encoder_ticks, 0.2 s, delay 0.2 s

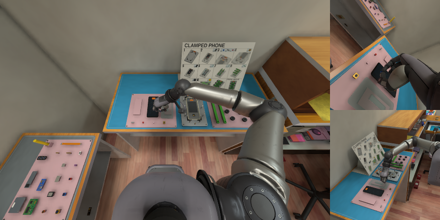R joints 84 43 87 109 -78 -50 -31, 423 26 83, 0 2 -100, 0 100 2, 0, tips 14 30 91, 16 45 92, 5 36 59, -8 35 53. Torso joints 830. Base. Head 0 59. Camera 119 -1 602, 52 0 -86, 0 -100 0
3000,2537,3033,3288,1156,1481,1695,0,14,30,91,16,45,92,5,36,59,-8,35,53,830,0,0,2048,2049,2719

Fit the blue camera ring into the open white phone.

2967,2601,3089,3084,1332,1371,1388,1,15,33,90,17,43,91,5,36,59,-8,35,53,830,0,0,2048,2049,2719
